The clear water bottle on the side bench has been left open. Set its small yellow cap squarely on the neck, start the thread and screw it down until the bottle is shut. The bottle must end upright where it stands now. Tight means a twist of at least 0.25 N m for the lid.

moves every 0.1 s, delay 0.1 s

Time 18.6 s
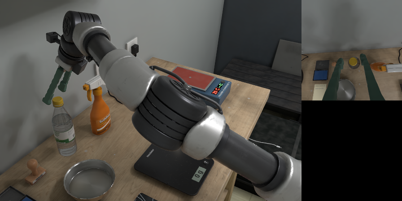C535 R426625434453587516531499595055e510577360

R501501500500462500500
R500504499500470500500
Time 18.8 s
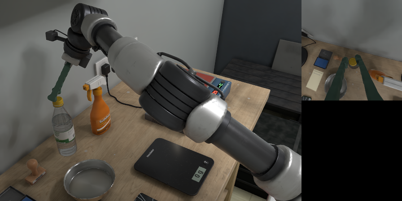C535 R426625434450587500498499600015e513577371

R501504499499480500500
R501505501499488500500
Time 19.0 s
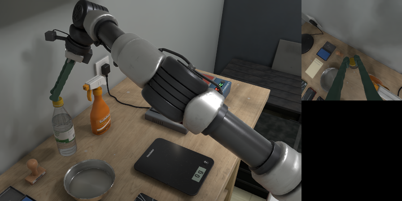C535 R426626433452587488475499597015e514580380

R500507501499494500500
R499509501500499500500
